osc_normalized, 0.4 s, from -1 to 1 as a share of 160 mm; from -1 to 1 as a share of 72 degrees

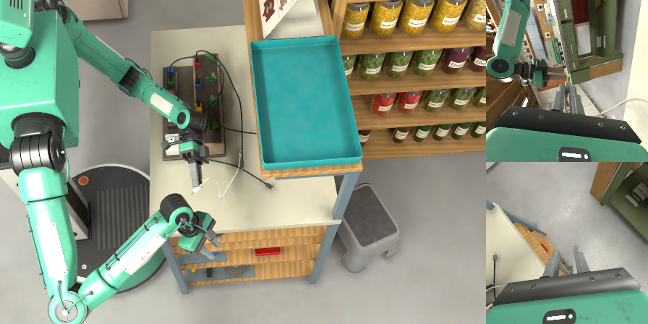R 484 -478 202, 38 -27 -89, -58 -82 1, 28. L 462 -265 215, -3 -98 -19, 38 17 -91, 11. Base. Camera 512 -987 1649, 6 47 -88, 99 -15 -1

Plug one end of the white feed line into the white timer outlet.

[0.000, 0.000, 0.000, 0.000, 0.000, 0.000, 0.50, -0.004, -0.001, 0.011, 0.014, 0.004, 0.000, 0.99, 0.000, 0.000, 0.000]
